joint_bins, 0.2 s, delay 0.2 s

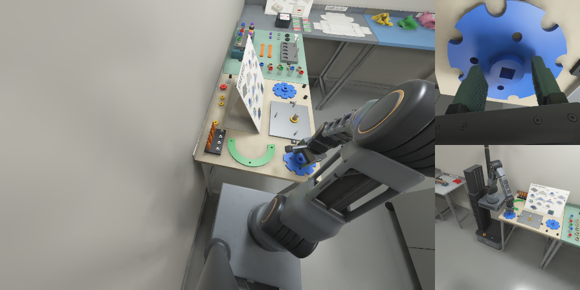R joints 24 16 132 0 32 -139, 361 -134 31, 0 0 -100, 91 42 0, 58. Torso joints 480. Base. Head 12 60. Camera 5 180 641, 49 10 -87, 21 -98 0

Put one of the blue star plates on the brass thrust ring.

128 128 128 128 128 128 49 128 128 128 128 128 128
